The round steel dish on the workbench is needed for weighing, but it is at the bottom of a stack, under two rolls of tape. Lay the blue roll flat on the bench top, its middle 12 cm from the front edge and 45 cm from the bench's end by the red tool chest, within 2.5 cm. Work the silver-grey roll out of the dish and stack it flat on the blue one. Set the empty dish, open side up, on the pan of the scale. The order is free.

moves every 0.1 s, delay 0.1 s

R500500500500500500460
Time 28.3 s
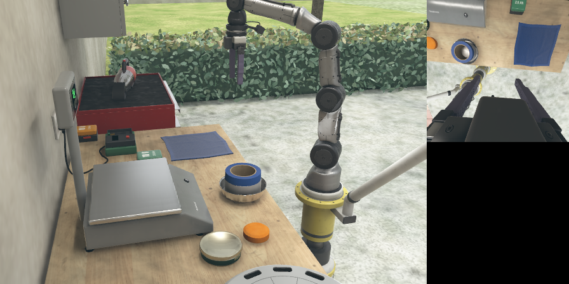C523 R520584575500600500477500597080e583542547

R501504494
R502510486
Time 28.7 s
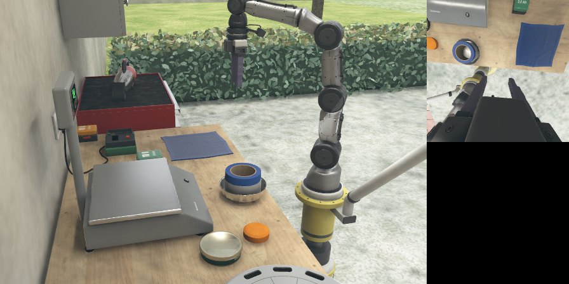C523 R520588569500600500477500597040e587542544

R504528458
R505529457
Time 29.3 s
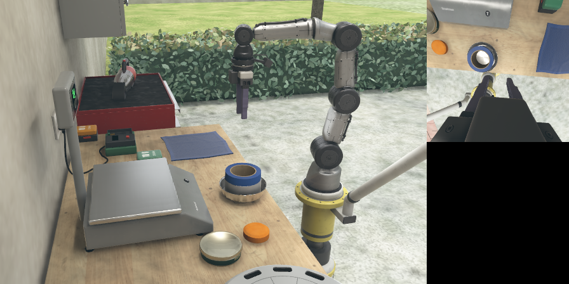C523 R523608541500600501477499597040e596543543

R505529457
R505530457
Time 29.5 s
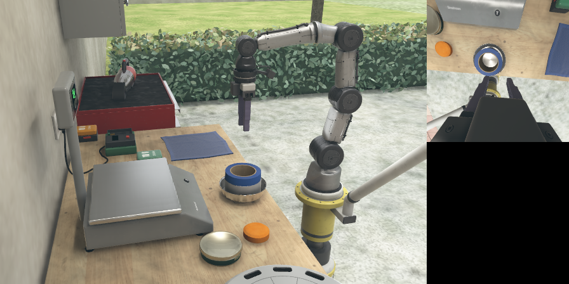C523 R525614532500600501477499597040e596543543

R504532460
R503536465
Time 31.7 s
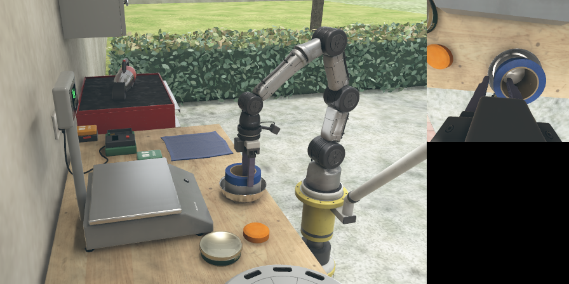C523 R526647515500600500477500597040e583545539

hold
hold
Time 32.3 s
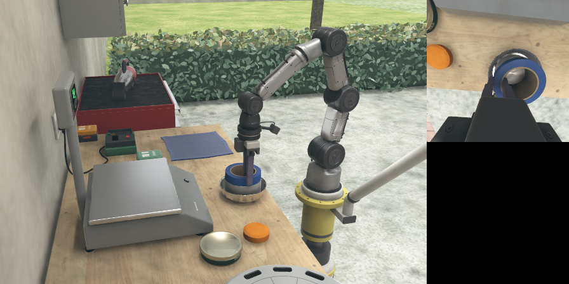C523 R526647515500600500477500597018e584545539

R500482500
R500482500
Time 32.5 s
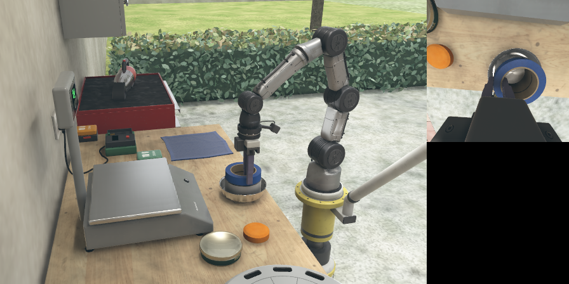C523 R526644515500600500477500597018e585545540

R500486500
hold
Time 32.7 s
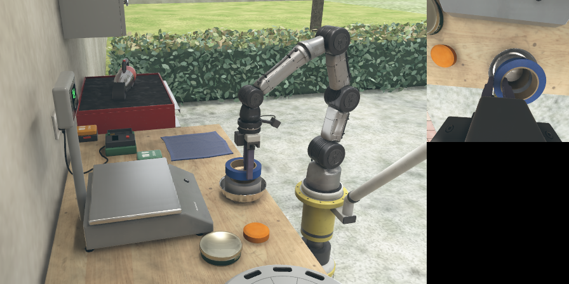C523 R526640515500600500477500597018e587545540

R500498500
hold
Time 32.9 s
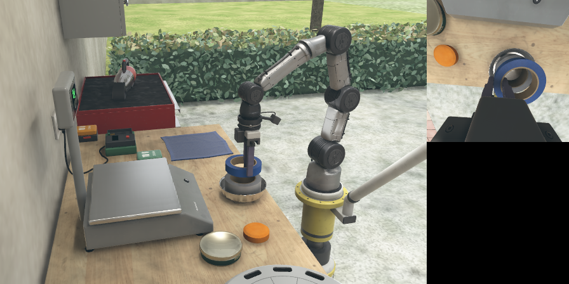C523 R527639515500600500477500597018e587544541

hold
R495500510
R490501523
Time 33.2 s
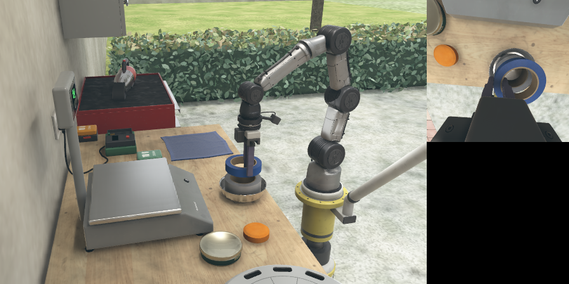C523 R526639516500600500477500597018e587544541

R484502535
R479503545
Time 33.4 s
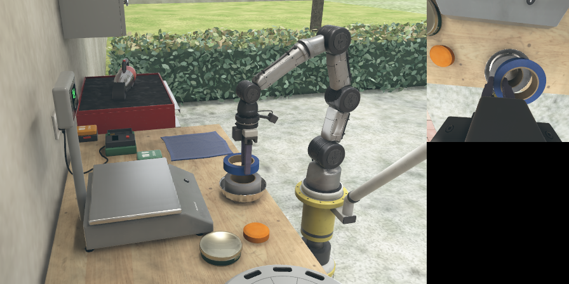C523 R524640522500600499477501597018e585545541

R478503549
R478503550
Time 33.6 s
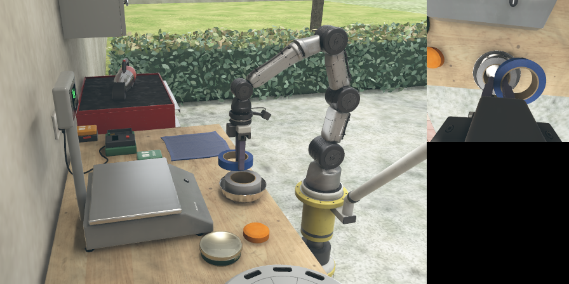C523 R519640532500600499477501597018e582545542

R478504551
R478506550
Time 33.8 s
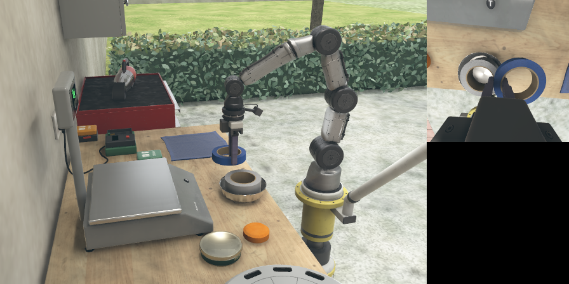C523 R514641543500600499477501597018e577546543

R480516544
R483528537
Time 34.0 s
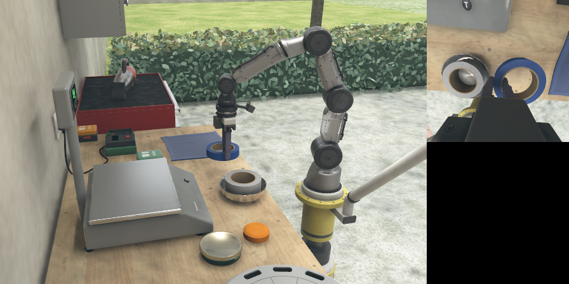C523 R509643554500600499477501597018e571547546

R490536522
R496537509
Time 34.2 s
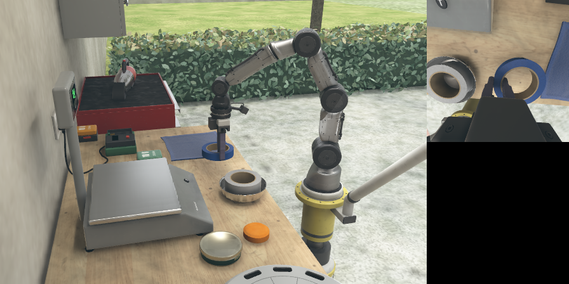C523 R506650561500600499477501597018e565549549

R499531502
R500521500
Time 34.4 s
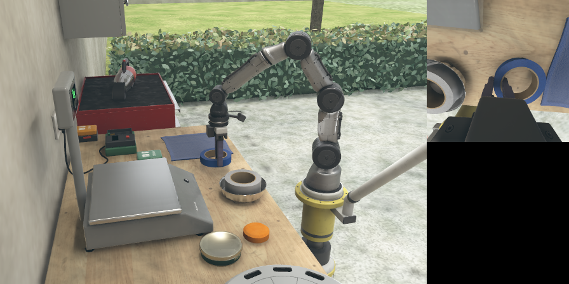C523 R505658562500600500477500597018e561551549

R500512499
R500506500500500500522
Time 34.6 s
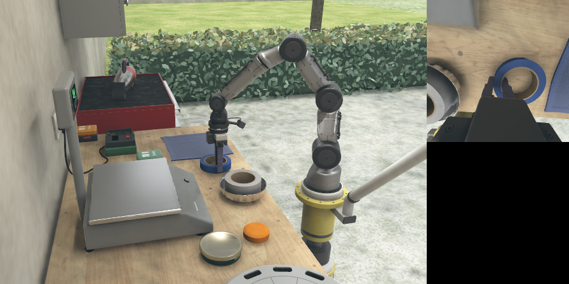C523 R505662562500600500477500597018e560552550

R500502500
hold
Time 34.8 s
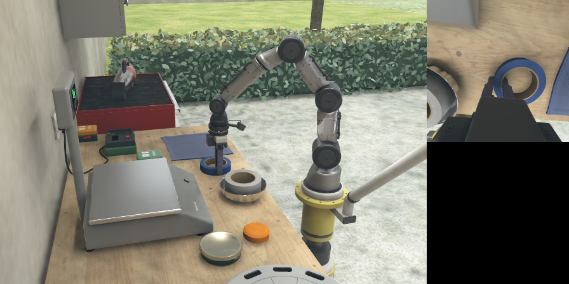C523 R505663562500600500477500597032e559552550

hold
hold
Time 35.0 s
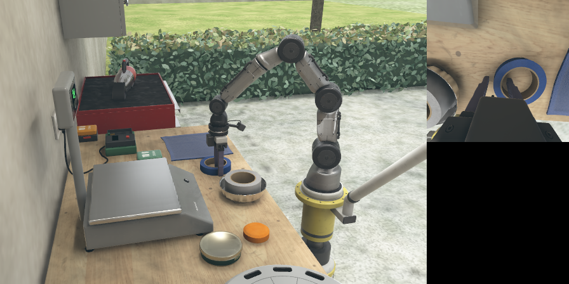C523 R505663562500600500477500597040e559552550

hold
R500489500
R500477499
R502464496
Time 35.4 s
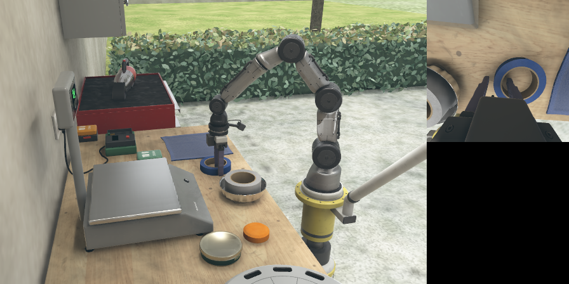C523 R505659562500600500477500597040e562551549

R505457490
R509460478
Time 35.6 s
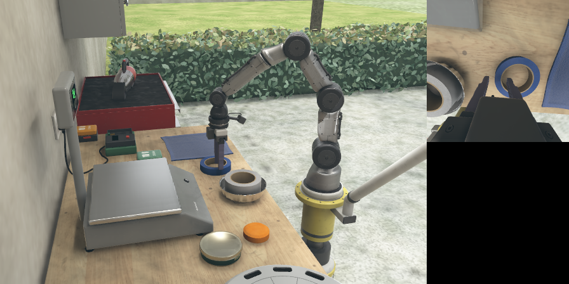C523 R506651560500600500477500597040e568548547

R514469467
R519482459
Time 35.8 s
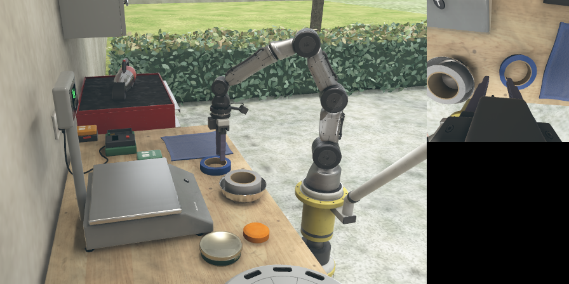C523 R508643555500600500477500597040e574546545

R521493455
R521498453
